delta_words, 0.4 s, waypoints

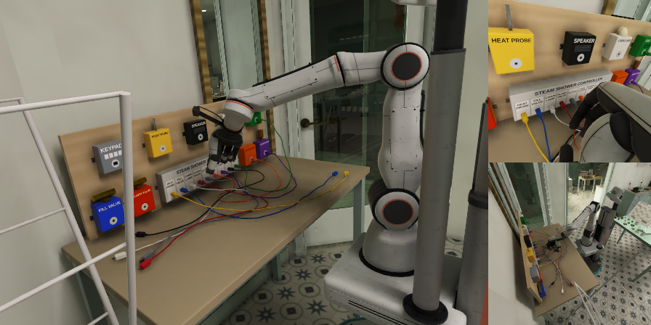R -154 327 994, -41 91 -1, -5 -1 100, 17, tips 24 40 155, 24 93 157, 9 62 105, -14 57 94, -31 55 85. Base. Camera 485, -3 30 95, 99 10 0

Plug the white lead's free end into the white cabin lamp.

R left 93 down 34 near 108 tipnear 1 ccw 13 close 1t500500500i500500499m500500500r500500499l501500499 B500500500
